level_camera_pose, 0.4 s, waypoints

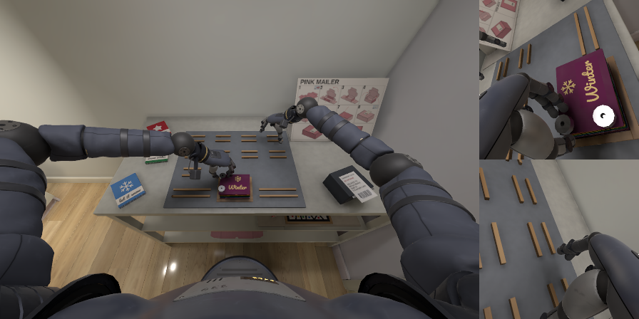R 149 526 556, -2 100 1, -71 -2 71, 95, tips 16 -9 124, 24 102 126, 7 102 126, -10 40 66, -21 39 59. L -68 542 343, -1 100 0, -95 -1 -30, 31, tips 15 -24 125, 24 -69 126, 6 -69 125, -10 -40 66, -21 -39 60. Base. Head 0 52. Camera 615, 0 79 61, 100 0 0
R537632389498600501429498571095t500500500i500500500m500500500r500500500l500500500 L483636336499600500405499470031t500500500i500500500m500500500r500500500l500500500 B500500500 E500500

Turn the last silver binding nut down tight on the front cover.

R537632389498600500429499570095m499500500 L483635336500600500436500423022t500495500i500506500m500504501 E500499
